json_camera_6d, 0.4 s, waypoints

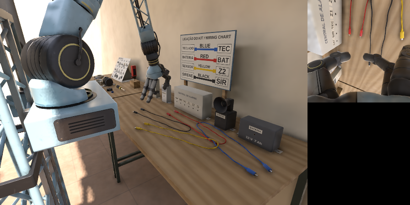R 44 -68 1047, 24 83 51, -74 49 -45, 33, tips 0 -34 158, 30 122 160, 0 22 160, -30 122 160. Camera 451, -5 -94 -34
{"arm": {"position": [0.044, -0.068, 1.047], "rotation": [0.625, 0.269, -0.733, -0.744, 0.491, -0.454], "gripper": 0.033, "thumb": [0.000, -0.034, 0.158], "index": [0.030, 0.122, 0.160], "middle": [0.000, 0.022, 0.160], "ring": [-0.030, 0.122, 0.160]}}

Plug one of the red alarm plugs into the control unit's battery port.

{"arm": {"position": [0.096, 0.037, 1.085], "rotation": [0.540, 0.262, -0.800, -0.839, 0.238, -0.489], "gripper": 0.022, "thumb": [0.000, -0.025, 0.157], "index": [0.030, 0.124, 0.157], "middle": [0.000, 0.020, 0.159], "ring": [-0.030, 0.124, 0.157]}}
